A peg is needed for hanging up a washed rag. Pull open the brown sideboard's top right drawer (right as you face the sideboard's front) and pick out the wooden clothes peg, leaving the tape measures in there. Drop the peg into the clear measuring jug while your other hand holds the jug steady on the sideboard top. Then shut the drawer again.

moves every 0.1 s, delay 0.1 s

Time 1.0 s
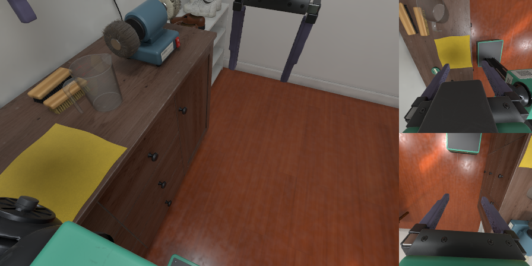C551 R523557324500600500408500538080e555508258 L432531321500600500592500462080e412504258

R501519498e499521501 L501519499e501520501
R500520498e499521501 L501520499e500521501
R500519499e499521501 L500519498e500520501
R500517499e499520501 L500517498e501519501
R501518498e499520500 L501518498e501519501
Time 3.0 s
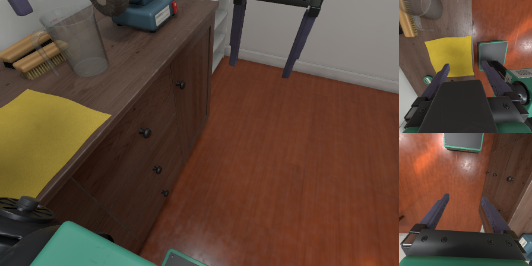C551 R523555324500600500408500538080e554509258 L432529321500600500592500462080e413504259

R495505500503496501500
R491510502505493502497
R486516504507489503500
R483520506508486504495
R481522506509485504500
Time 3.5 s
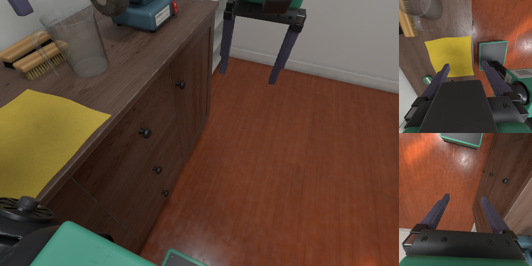C551 R518561326497600508403495526075e557509257 L432529321500600500592500462080e413504259

R480522507510485504500e508503500
R479522506510485505500e507504501
R480522506509485505496e508505502
R480522506509485504500
R480522506510485504500
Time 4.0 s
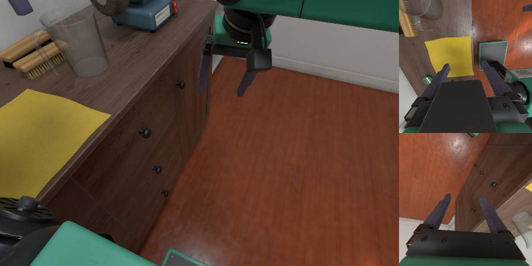C551 R507573330485597521401486496071e561511258 L432529321500600500592500462080e413504259

R480522506510484505500
R480521506510484505496
R480521506510485504500
R480522505510485504500
R479522505509485504500e500512508
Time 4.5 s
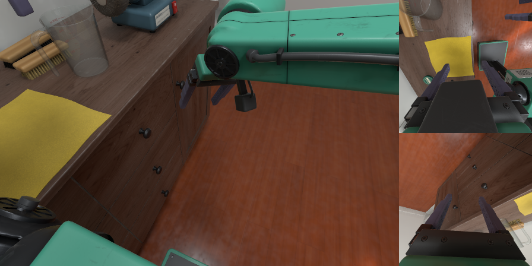C551 R495585334470590532408482465067e564517261 L432529321500600500592500462080e413504259

R480521506509485504496e498512508
R480521506510485505500
R480522505510485505500
R480522505510485504500
R480521505510485504496
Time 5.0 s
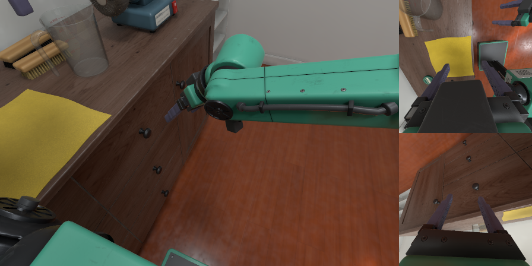C551 R484597337454581535424484438063e563524266 L432529321500600500592500462080e413504259

R480521505510485504500
R480522505510485504500
R480522505510485504500
R480521505510485504496
R481520505509486504500
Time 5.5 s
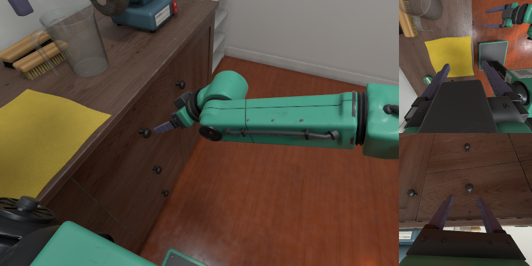C551 R472609339438572533446492416055e561538272 L432529321500600500592500462080e413504259

R483519504508487504500
R488514503507490503500
R493509501505494502500
R497504500
hold
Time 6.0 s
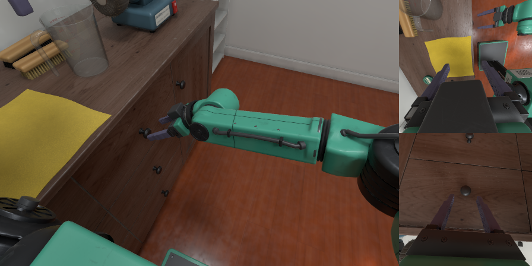C551 R465617341429564528463500407055e559555274 L432529321500600500592500462080e413504259

R500499499500500500500
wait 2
R501499499
hold
R502498498
hold
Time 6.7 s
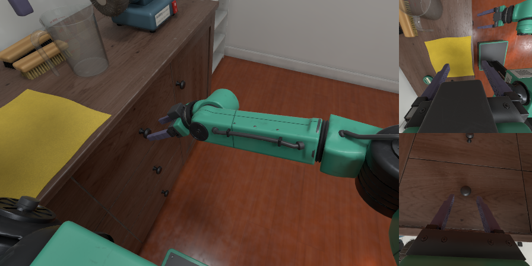C551 R465617341429564528463500407055e558555274 L432529321500600500592500462080e413504259

hold
hold
R493505501
R486511504500500500497
R482515506
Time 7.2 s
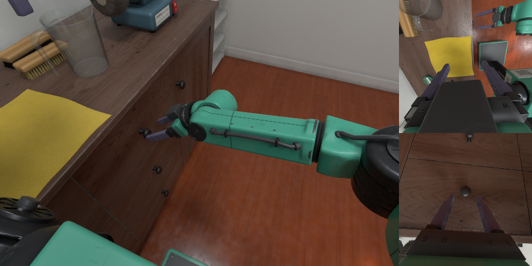C551 R463619342429564528463500407055e557556274 L432529321500600500592500462080e413504259

R481516507
R482515506501500500500
R485513505
R491507503
hold
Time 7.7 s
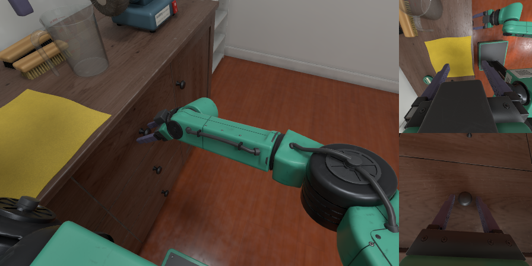C551 R454627345429564528464500407052e544565274 L432529321500600500592500462080e413504259

hold
R501499499500500500460
R501499499500500500460
R500499499500500500460
R500499499500500500465
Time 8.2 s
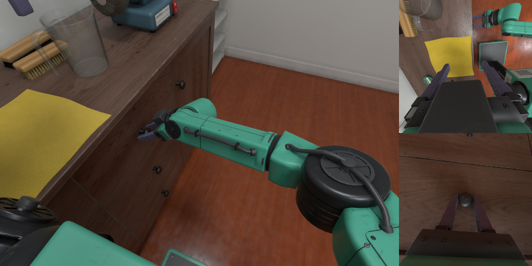C551 R454627346429564528463500407034e543566274 L432529321500600500592500462080e413504259

hold
hold
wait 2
R503499497
R507499496
R517499492
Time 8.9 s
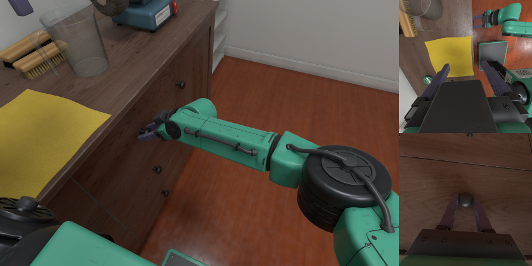C551 R454627346429564528463500407034e543566274 L432529321500600500592500462080e413504258

R529499487
R541499482500499499500
R549499480
R550499480
R549499480
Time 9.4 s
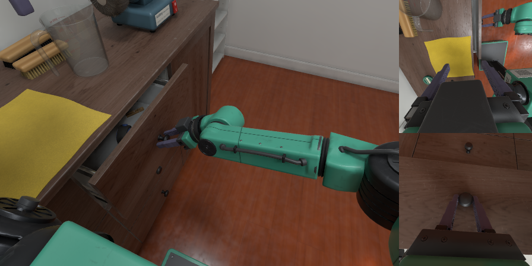C551 R472627338428564529463500407034e562562272 L433529321500600500592500462080e413504258

R548499481
R548499481
R549499481
R550499481
R550499481
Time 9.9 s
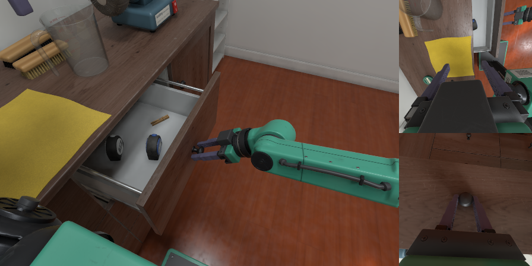C551 R497627328428564528463500407034e585560260 L432529321500600500592500462080e413504258

R550499482
R550500482
R550500482
R550500482
R550500483
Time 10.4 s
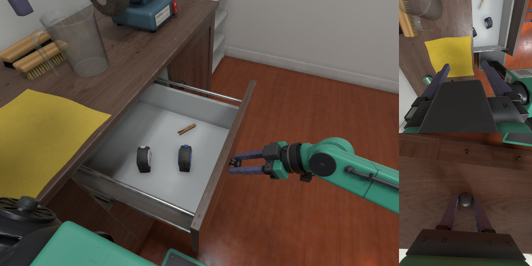C551 R523627317428564528464500407034e600562242 L432529321500600500592500462080e413504259

R545500485
R535500489
R522500494
R511500499
hold
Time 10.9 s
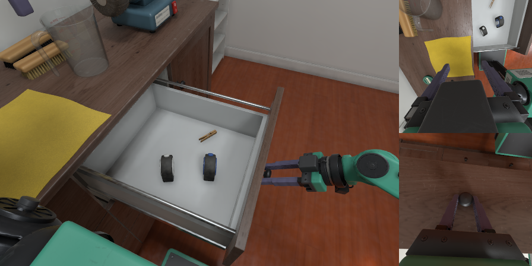C551 R539627311428564528464500407034e605562229 L432529321500600500592500462080e413504259

hold
hold
R501500500500500500500
hold
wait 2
R500499499
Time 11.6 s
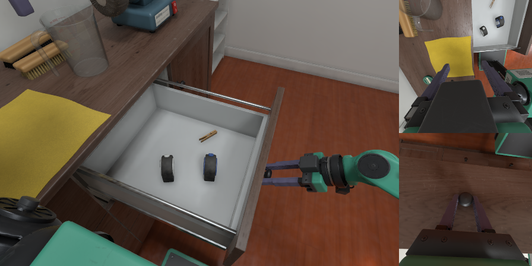C551 R539627311428564528464500407034e605562228 L432529321500600500592500462080e413504259

hold
hold
hold
R500499499500500500518
hold
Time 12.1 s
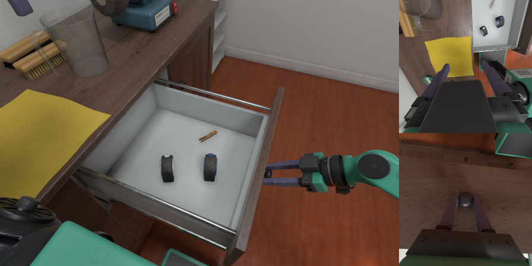C551 R539627311428564528463500407034e605562228 L432529321500600500592500462080e413504259

hold
hold
R501498500500500499500
R504494500499500496500
R507487500497501492500
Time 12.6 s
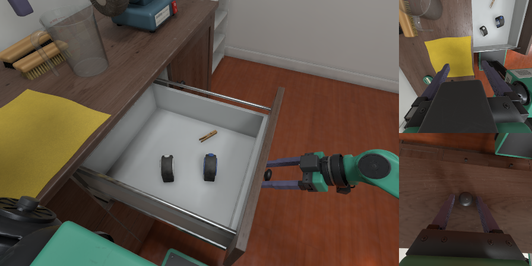C551 R539626311429565528463500407052e605562228 L432529321500600500592500462080e413504259

R509479498495501487497
R509473497494501484500
R507469497493501482500
R505467497493500482493
R503465498492500482500
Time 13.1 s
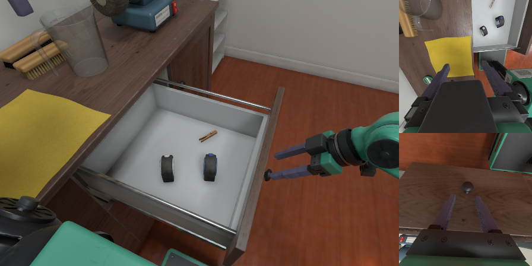C551 R544613310450584521462501408042e605554229 L432529321500600500592500462080e413504259

R501464499492500482496e489474526
R499463500493499482500e485471528
R496466503494496483500e481472530
R489473511497492485500
R482481519501488487500
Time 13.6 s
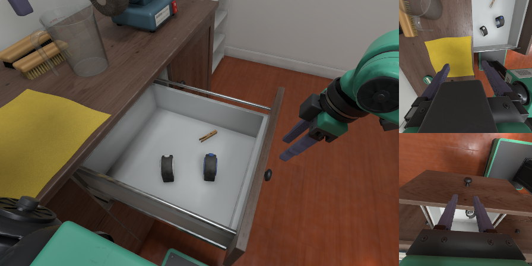C551 R543595311479597510465502406038e599540242 L432529321500600500592500462080e413504259

R478491524504485490500
R476497526505483493497 L499500500500500500497
R475499527506483494500 L495503507501501500500
R474499528507483495500 L490507515501502499494
R474500528507483495500e472498520 L486511522501503499500
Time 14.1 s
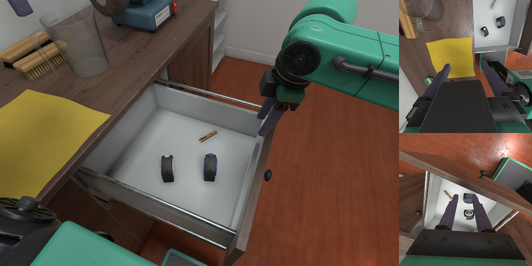C551 R531592325492599512495512401035e585535259 L430530324500600501592500461071e412505260

R475500528507482495500 L483513526502503499494
R475500528507482494500 L482513527502503500500
R475501528507483494500 L483513527502504500495
R477506527507483495500 L483513527503504500500
R479513525507482495500 L482513528503503500495
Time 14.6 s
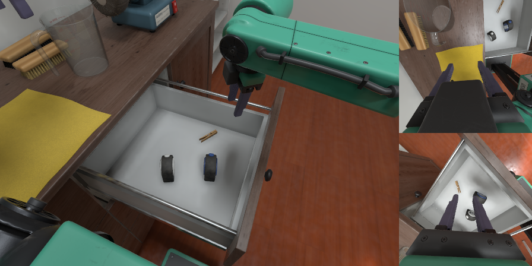C551 R517592340498598521528521406035e568536269 L421537338502600503589499455060e412508269

R480521523507482495500 L482512528503503499500
R482529521507483495500 L483512528502503499494
R485540517507483495500e483518507 L483513527502504500500
R488548515507483495500 L484513527503504500497
R491551512507484495500 L486510523503503500500
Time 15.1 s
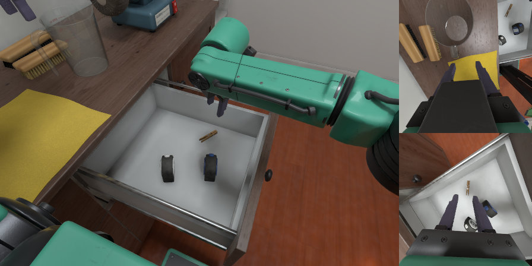C551 R508608351500595531558525423035e556543274 L412545354504600505586499449046e415512280

R492549509506486496500 L489507517
R494539507505489497500 L495503508
R496527504504492498500
R498514501
L501498498501501500500
